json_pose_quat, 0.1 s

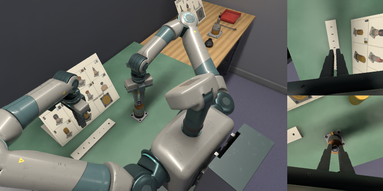R 407 -81 977, 0 0 -100, -35 -94 0, 20. L 453 222 1037, 0 0 -100, 99 17 0, 7. Camera -106 389 1802, 48 -47 -74, -69 -72 1
{"right": {"position": [0.407, -0.081, 0.977], "rotation": [0.000, 0.984, -0.176, 0.001], "gripper": 0.020}, "left": {"position": [0.453, 0.222, 1.037], "rotation": [0.000, 0.644, 0.765, -0.001], "gripper": 0.007}}

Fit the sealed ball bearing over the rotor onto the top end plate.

{"right": {"position": [0.407, -0.080, 0.970], "rotation": [-0.001, 0.984, -0.176, 0.002], "gripper": 0.000}, "left": {"gripper": 0.009}}
